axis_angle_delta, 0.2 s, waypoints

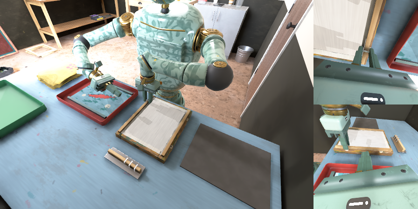R 477 -39 901, 0 94 -34, 96 10 28, 0. L 386 68 846, 1 1 -100, 1 -100 -1, 20. Base. Camera 861 386 1349, -64 -35 -68, -51 86 3

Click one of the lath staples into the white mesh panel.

right position: 0.0 0.0 0.0
left position: 0.0 -0.1 -0.4; rotation: 0.28 0.95 -0.12 0.1; gripper: 0.0
base: 0.0 0.0 0.0
